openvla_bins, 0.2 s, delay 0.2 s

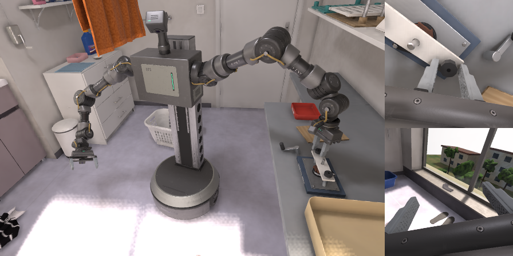R -590 212 1202, 48 52 -70, -81 -4 -59, 110. L 520 91 897, 7 83 56, -24 -53 81, 35. Base. Camera 1514, -7 -83 -56

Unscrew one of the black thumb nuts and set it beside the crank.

128 128 128 128 128 128 255 128 128 128 128 127 128 0 128 128 128
